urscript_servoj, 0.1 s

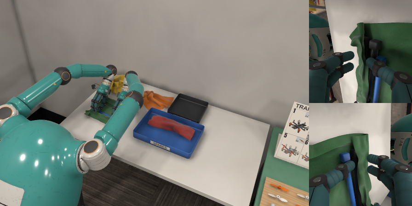R joints 132 35 -112 50 148 -111 -138, 507 -93 42, -70 0 -71, -71 10 70, 21, tips 0 -19 145, 12 19 146, -12 19 147. L joints 139 21 -138 41 -8 110 23, 504 40 43, -70 0 -71, 71 -9 -70, 21, tips 0 19 145, 12 -19 146, -12 -19 146. Torso joints 314. Base. Camera -546 -745 1163, 71 29 -64, 42 -91 5
servoj([2.3036, 0.6067, -1.9573, 0.8643, 2.5854, -1.9375, -2.4082]) # right
rq_move(213) # right
set_thumb([0.000, -0.019, 0.145]) # right
set_index([0.012, 0.019, 0.146]) # right
set_middle([-0.012, 0.019, 0.147]) # right
servoj([2.4256, 0.3676, -2.4076, 0.7189, -0.1336, 1.9113, 0.4058]) # left
rq_move(213) # left
set_thumb([0.000, 0.019, 0.145]) # left
set_index([0.012, -0.019, 0.146]) # left
set_middle([-0.012, -0.019, 0.146]) # left
set_torso([0.314])
set_base([0.000, 0.000, 0.0000])

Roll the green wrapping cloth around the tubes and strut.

servoj([2.3647, 0.6684, -1.9644, 0.9989, 2.5336, -1.8028, -2.3753]) # right
rq_move(199) # right
set_thumb([0.000, -0.025, 0.146]) # right
set_middle([-0.012, 0.020, 0.146]) # right
servoj([2.4995, 0.4428, -2.3428, 0.8862, -0.2444, 1.7415, 0.4529]) # left
rq_move(199) # left
set_thumb([0.000, 0.025, 0.147]) # left
set_middle([-0.012, -0.020, 0.146]) # left
set_torso([0.313])
